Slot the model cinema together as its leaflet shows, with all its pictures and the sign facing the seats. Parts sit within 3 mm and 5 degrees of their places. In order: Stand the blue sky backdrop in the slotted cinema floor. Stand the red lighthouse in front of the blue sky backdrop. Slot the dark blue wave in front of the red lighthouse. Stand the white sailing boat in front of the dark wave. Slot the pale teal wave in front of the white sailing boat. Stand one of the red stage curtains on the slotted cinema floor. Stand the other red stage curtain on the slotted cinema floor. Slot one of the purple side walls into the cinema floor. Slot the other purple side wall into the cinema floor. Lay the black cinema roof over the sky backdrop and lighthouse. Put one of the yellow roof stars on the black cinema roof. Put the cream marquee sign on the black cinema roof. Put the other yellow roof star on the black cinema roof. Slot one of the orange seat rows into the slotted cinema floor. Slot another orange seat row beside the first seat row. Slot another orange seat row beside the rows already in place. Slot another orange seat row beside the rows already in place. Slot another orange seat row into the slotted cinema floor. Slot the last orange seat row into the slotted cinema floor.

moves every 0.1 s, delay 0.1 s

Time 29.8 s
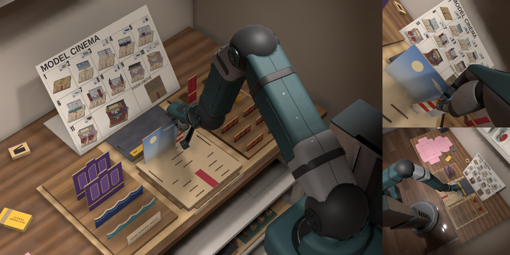C547 R489817543504596528433481572000t515541624i516554625m507545563e528692476

hold
R500501500
hold
hold
R501502499505500503500
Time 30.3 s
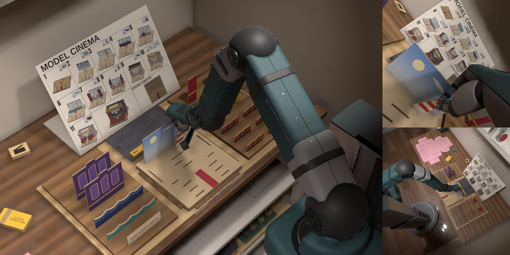C547 R489818543504596528433481572000t515541624i516554625m507545563e528693477

R501503498511500505500
R501504498513500507500
R499504500514500508500
R498505500514500508500
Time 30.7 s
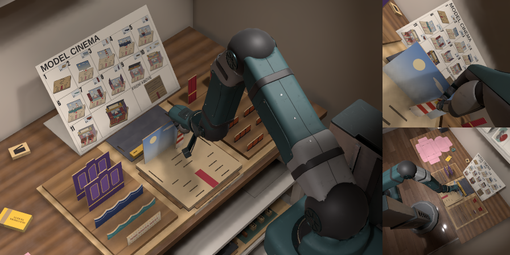C547 R489819543498592539435469569000t515541624i516554625m507545563e527696478

R498505500513499507500
R499504500508500504500
R499502501504500502500
hold
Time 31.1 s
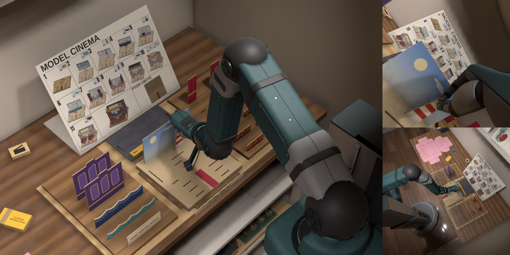C547 R488820543489584553438452562000t514541624i516555626m507545563e526703481

hold
R500500500t502505498i501494498
Rt500502499i500498499
R500500500500500500500t500499500i500501500
Rt500497500i500503500
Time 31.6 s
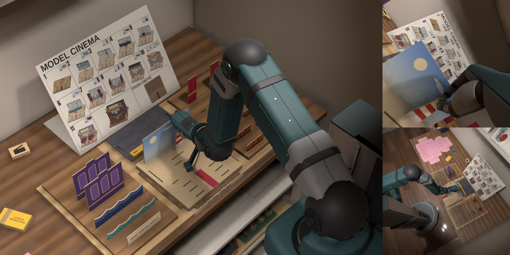C547 R488820544489583554438451562000t514541624i516556626m507545563e525704481

Rt500496500i499503500
hold
Rt501497500i500501500m500500501
Rm500500502
R500498500m500499507
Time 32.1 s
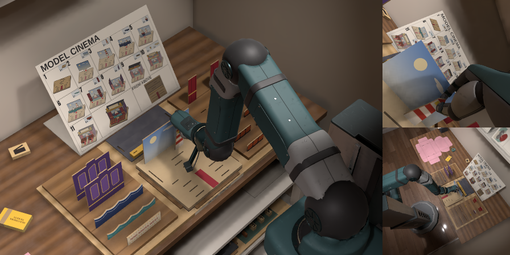C547 R488821544489583554438451562000t514537624i516559626m507545563e525704481

R500491499m500499505
R501483499m500498505
R502479495m500499504
R502480491498500500500t500496501i499503500
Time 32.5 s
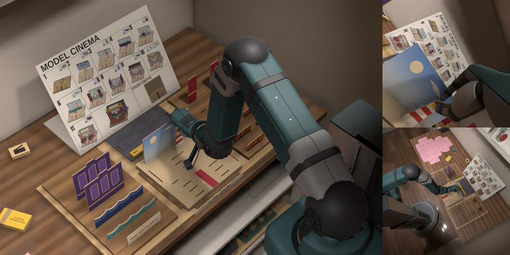C547 R488817543489583554438451562000t515536624i516559626m507543569e526701480

R494489483495499501500
R484499475492498502500t500497500m499501502
R474506466489497503500
R467508459487496503500
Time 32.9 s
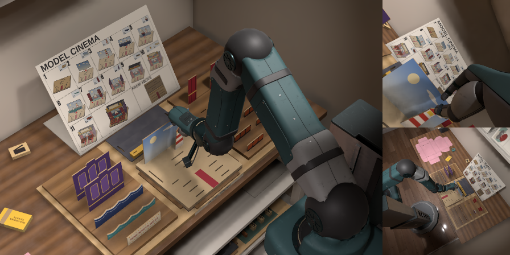C547 R486812537487586549438454564004t515532625i515561626m507543573e525694476

R464509455485496503500m500500501
R464509455485496502500
R463509455485496501500
R463510455485496501500
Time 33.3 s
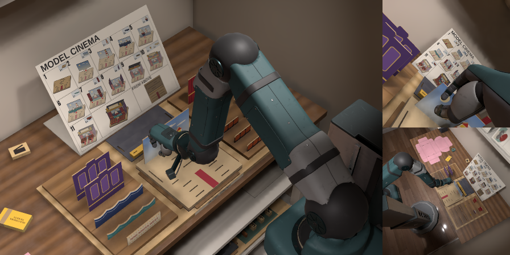C547 R472816519481593530436465568005t515532624i515562626m506543574e518692469

R463510455485496500500
R463510455486496499500
R463509455486497498500
R465509457487497498500
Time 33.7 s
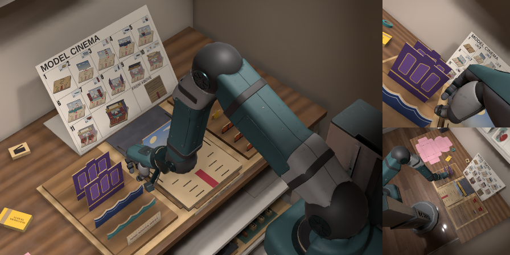C547 R458821500480598509432480571005t515532624i515562626m506543574e509691460

R471507465490498498500
R479505474493499498500
R489502486496499499500
R496500494
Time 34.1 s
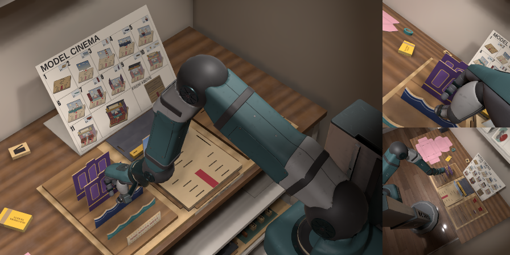C547 R446824485483598494430492571005t515532624i515562626m506543574e503692453

hold
hold
R499505500500501501500
R499511501
